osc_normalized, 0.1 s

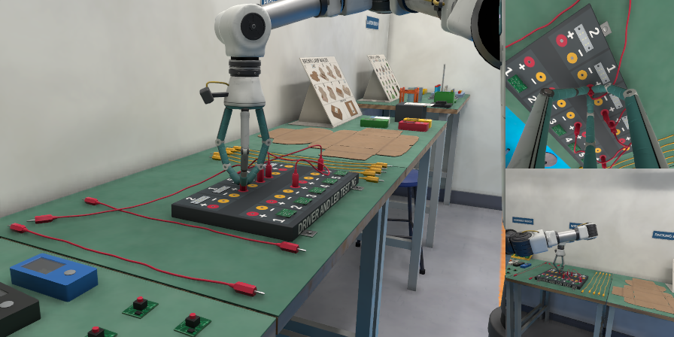R 510 -197 849, 1 0 -100, 49 -87 1, 5, tips 0 -7 197, 9 6 199, -8 6 198. Base. Camera 96 605 1102, 43 -87 -25, -90 -44 1

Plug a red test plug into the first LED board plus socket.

[0.010, -0.004, 0.020, 0.000, 0.000, 0.000, 0.56, 0.000, -0.014, 0.013, 0.019, 0.006, 0.019, -0.019, 0.006, 0.019, -0.002, 0.000, 0.000]
